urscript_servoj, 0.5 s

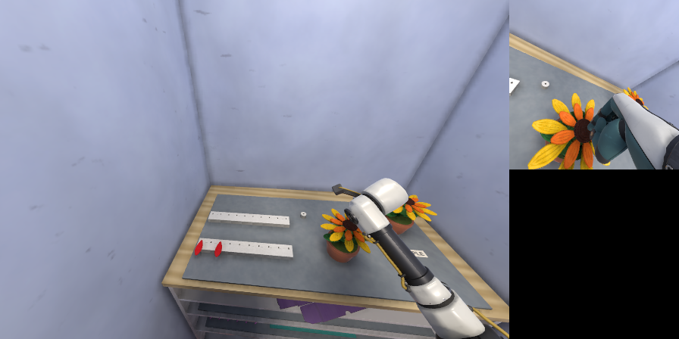R joints 12 48 120 25 -99 49, 443 -441 205, 0 -1 -100, 82 -58 0, 0, tips 21 45 81, 17 48 124, 6 44 75, -10 40 66, -22 39 60. Torso joints 393. Base. Head -10 31. Camera 86 -21 678, 84 -15 -53, -17 -99 0
servoj([0.2172, 0.8394, 2.0967, 0.4350, -1.7240, 0.8632])
rq_move(255)
set_thumb([0.021, 0.045, 0.081])
set_index([0.017, 0.048, 0.124])
set_middle([0.006, 0.044, 0.075])
set_ring([-0.010, 0.040, 0.066])
set_little([-0.022, 0.039, 0.060])
set_torso([0.393])
set_base([0.000, 0.000, 0.0000])
set_head([-0.1722, 0.5397])

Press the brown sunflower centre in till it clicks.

servoj([0.1868, 0.8195, 2.0821, 0.4056, -1.6866, 0.8584])
set_thumb([0.021, 0.044, 0.080])
set_index([0.017, 0.046, 0.124])
set_middle([0.006, 0.043, 0.075])
set_base([0.000, 0.000, -0.0001])
set_head([-0.1709, 0.5397])
